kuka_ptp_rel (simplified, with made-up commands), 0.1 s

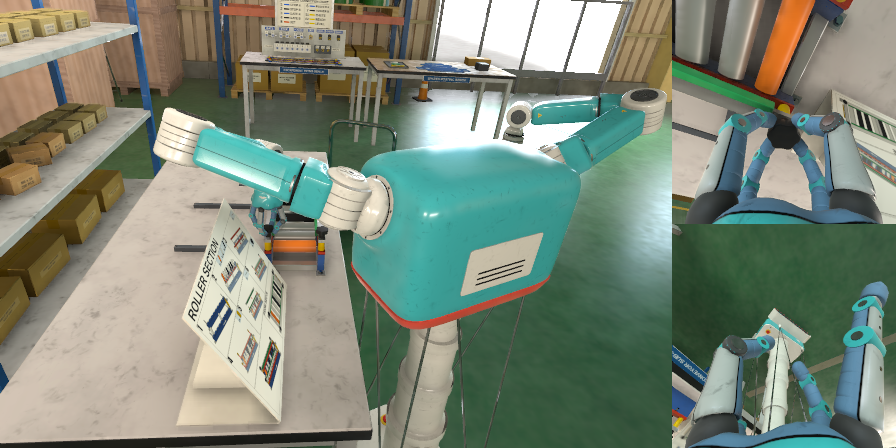R joints 53 116 -52 136 -72 75 43, 274 -422 1067, 1 1 -100, -99 12 -1, 32, tips 0 -23 123, 92 0 112, 0 23 123, -94 0 111. L joints 94 76 -103 119 -84 65 -75, 395 302 984, 0 -1 -100, -69 -73 1, 28, tips 0 20 123, 20 0 123, 0 -21 122, -21 0 122. Torso joints 497. Base. Camera -580 625 1586, 76 -42 -49, -45 -89 6

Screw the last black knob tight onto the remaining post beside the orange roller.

R: PTP_REL {A1 0.02, A2 -0.10, A3 0.04, A4 -0.03, A5 -0.02, A6 0.09, A7 0.08}
R: GRIP(32.3)
L: PTP_REL {A1 0.38, A2 -0.06, A3 -0.53, A4 -0.08, A5 0.04, A6 -0.30, A7 -11.64}
L: GRIP(13.2)
